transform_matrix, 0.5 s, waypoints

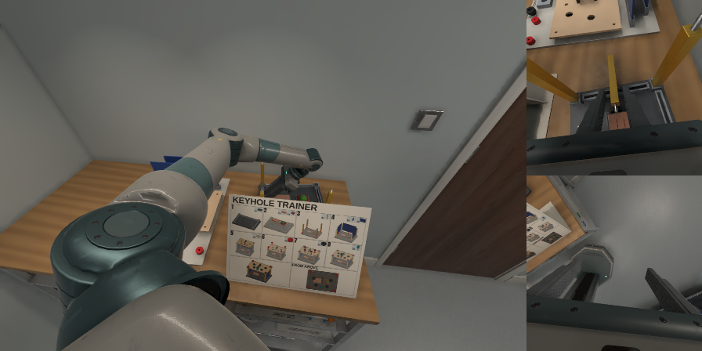R 467 -234 502, 0 0 -100, 0 -100 0, 128. L 547 516 61, -45 46 -76, 72 70 0, 34. Base. Head 47 41. Camera 113 63 722, 51 56 -66, 74 -68 0
right matrix: 1.000 0.000 -0.002 0.467 0.000 -1.000 0.003 -0.234 -0.002 -0.003 -1.000 0.502; gripper: 0.128
left matrix: -0.533 0.716 -0.452 0.547 0.546 0.698 0.463 0.516 0.647 0.000 -0.763 0.061; gripper: 0.034
base: 0.000 0.000 0.000
head: 0.828 0.715

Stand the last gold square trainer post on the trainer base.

right matrix: 1.000 0.000 0.000 0.467 0.000 -1.000 0.003 -0.234 0.000 -0.003 -1.000 0.502
left matrix: -0.533 0.717 -0.450 0.547 0.546 0.698 0.463 0.517 0.646 0.001 -0.764 0.050
